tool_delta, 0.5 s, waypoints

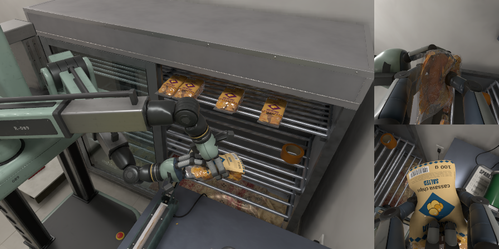R 107 604 531, 44 90 3, 5 0 -100, 40, tips 0 -31 145, 12 25 146, -12 26 146. L 64 590 523, 96 -26 -6, 26 97 -2, 5, tips 0 13 144, 12 -10 146, -12 -9 145. Camera 899, 0 63 78, 100 0 0

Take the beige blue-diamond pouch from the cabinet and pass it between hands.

R500500500500500500487t500500500i500498500m500498500 L499500500500500500501t500501501i500500500m500500501
